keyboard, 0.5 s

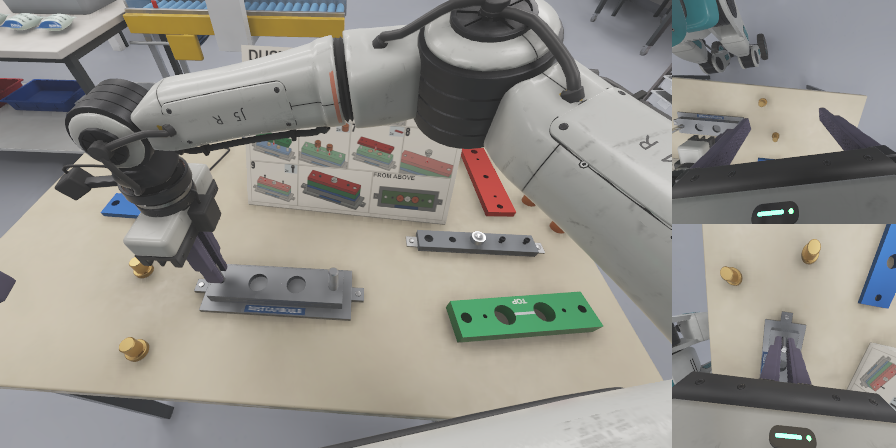R -192 405 235, 0 100 0, 6 0 100, 11. L -379 239 110, 0 100 0, -98 0 -18, 128. Base. Camera 466, 0 77 63, 100 0 0

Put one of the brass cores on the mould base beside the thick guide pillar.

R> r5 z54 L> d1 f4 w1 e2 x40
